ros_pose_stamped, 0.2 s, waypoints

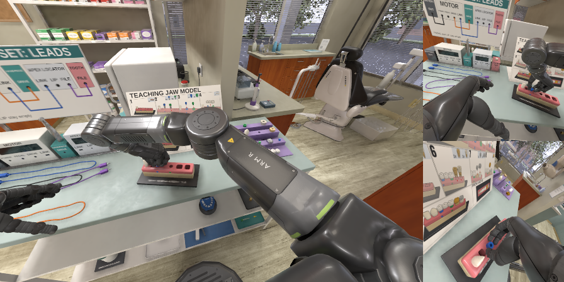R 497 38 76, 0 0 -100, -3 -100 0, 14, tips 15 31 124, 24 60 125, 6 60 125, -10 41 57, -22 41 51. L 356 267 172, 18 -68 -71, -97 -26 0, 96, tips 15 12 123, 21 -106 124, 4 -106 125, -13 -107 122, -28 -104 102. Base. Head -21 39. Camera 91 -27 512, 70 -27 -66, -35 -94 2
right_pose: {position: {x: 0.4969, y: 0.0383, z: 0.0763}, orientation: {x: 1.000, y: -0.016, z: -0.001, w: 0.001}}
right_gripper: {position: 0.0136}
right_thumb: {thumb_x: 0.0154, thumb_y: 0.0313, thumb_z: 0.1244}
right_index: {index_x: 0.0240, index_y: 0.0601, index_z: 0.1250}
right_middle: {middle_x: 0.0058, middle_y: 0.0598, middle_z: 0.1250}
right_ring: {ring_x: -0.0100, ring_y: 0.0409, ring_z: 0.0570}
right_little: {little_x: -0.0217, little_y: 0.0413, little_z: 0.0512}
left_pose: {position: {x: 0.3563, y: 0.2667, z: 0.1724}, orientation: {x: 0.733, y: -0.562, z: 0.304, w: 0.233}}
left_gripper: {position: 0.0960}
left_thumb: {thumb_x: 0.0150, thumb_y: 0.0120, thumb_z: 0.1231}
left_index: {index_x: 0.0211, index_y: -0.1057, index_z: 0.1242}
left_middle: {middle_x: 0.0040, middle_y: -0.1062, middle_z: 0.1253}
left_ring: {ring_x: -0.0126, ring_y: -0.1069, ring_z: 0.1216}
left_little: {little_x: -0.0282, little_y: -0.1044, little_z: 0.1022}
base: {forward: 0.0000, left: 0.0000, turn_left: 0.000}
head: {pan: -0.359, tilt: 0.688}

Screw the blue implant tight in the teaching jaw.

right_pose: {position: {x: 0.4975, y: 0.0394, z: 0.0762}, orientation: {x: 1.000, y: -0.009, z: 0.002, w: 0.000}}
right_gripper: {position: 0.0164}
right_thumb: {thumb_x: 0.0154, thumb_y: 0.0308, thumb_z: 0.1235}
right_index: {index_x: 0.0241, index_y: 0.0618, index_z: 0.1249}
right_middle: {middle_x: 0.0058, middle_y: 0.0611, middle_z: 0.1248}
right_ring: {ring_x: -0.0102, ring_y: 0.0407, ring_z: 0.0565}
right_little: {little_x: -0.0208, little_y: 0.0403, little_z: 0.0525}
left_pose: {position: {x: 0.3561, y: 0.2668, z: 0.1722}, orientation: {x: 0.735, y: -0.561, z: 0.303, w: 0.232}}
base: {forward: 0.0003, left: 0.0006, turn_left: 0.000}
head: {pan: -0.355, tilt: 0.688}
